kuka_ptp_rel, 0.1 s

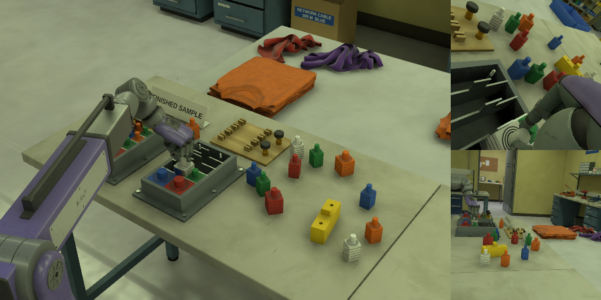R joints -45 91 122 -37 -87 84, 571 372 103, 0 -1 -100, 79 -62 1, 0, tips 15 36 122, 15 64 122, 7 33 71, -8 28 64, -17 31 56. Torso joints 652. Base. Camera -2 -914 1115, 39 72 -58, 87 -50 -3

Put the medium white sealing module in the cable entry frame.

PTP_REL {A1 -0.07, A2 -0.29, A3 1.4, A4 -0.24, A5 -0.22, A6 0.23}
GRIP(0.2)
